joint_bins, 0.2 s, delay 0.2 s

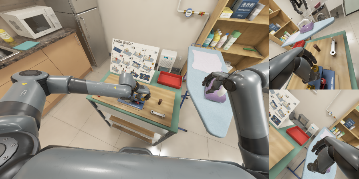R joints -1 42 14 138 36 -99 30, 461 -367 233, 0 1 -100, 99 -17 0, 38, tips 17 19 124, 26 74 125, 6 74 125, -13 40 67. L joints 64 54 -85 122 55 -40 24, 459 -27 80, -2 1 -100, -38 93 1, 29, tips 17 -24 124, 26 -70 125, 6 -69 125, -13 -40 66. Torso joints 728. Camera 125 5 615, 61 5 -79, 8 -100 0

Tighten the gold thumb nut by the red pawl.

128 128 128 128 128 128 128 102 128 128 128 128 128 128 128 128 128 128 128 128 111 104 135 127 88 61 206 77 128 128 128 128 128 128 128 128 128 128 128 128 128
